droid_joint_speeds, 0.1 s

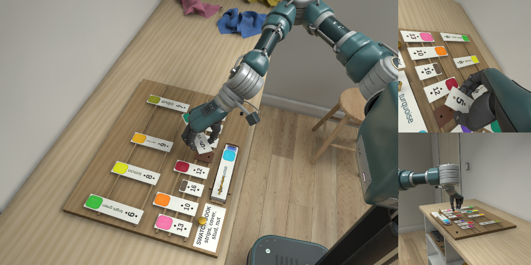R joints 102 52 -112 126 56 -52 58, 482 -79 98, 0 -2 -100, 88 48 -1, 35, tips 15 21 124, 24 71 125, 6 71 125, -10 43 56, -22 42 51. Torso joints 698. Base. Camera 442 506 815, 6 -65 -75, -98 -17 7

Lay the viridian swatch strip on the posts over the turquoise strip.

[-0.07, -0.82, 0.26, 0.36, -0.16, -1.32, 1.74, 0.79, 0.000, 0.000, 0.000, 0.000, 0.000, 0.000, 0.000, 0.000, 0.000, 0.000, 0.000, 0.000, 0.000, 0.000, 0.000, -0.007, 0.000, 0.000, 0.00]
